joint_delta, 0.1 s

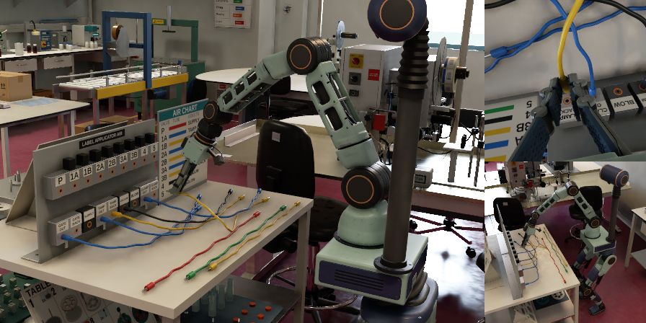R joints 5 25 -4 103 19 26 -30, 635 -64 104, 46 4 -89, -9 100 0, 13. Torso joints 317. Base. Camera -333 1477 678, 42 -87 -26, -89 -45 3

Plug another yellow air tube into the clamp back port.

R459545462461486485573487 B500500500
